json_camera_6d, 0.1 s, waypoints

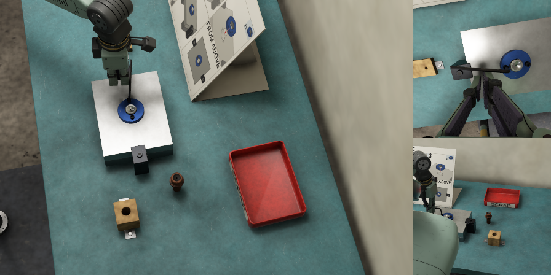R -198 -137 1555, -4 45 89, 6 89 -45, 4. Base. Camera 1443, 4 -44 -90
{"arm": {"position": [-0.198, -0.137, 1.555], "rotation": [0.997, -0.039, 0.067, 0.065, 0.891, -0.450], "gripper": 0.004}, "base": [0.000, 0.000, 0.000]}

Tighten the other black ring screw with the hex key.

{"arm": {"position": [-0.167, -0.139, 1.559], "rotation": [0.999, 0.005, 0.037, 0.011, 0.896, -0.444], "gripper": 0.007}, "base": [0.001, 0.000, 0.000]}
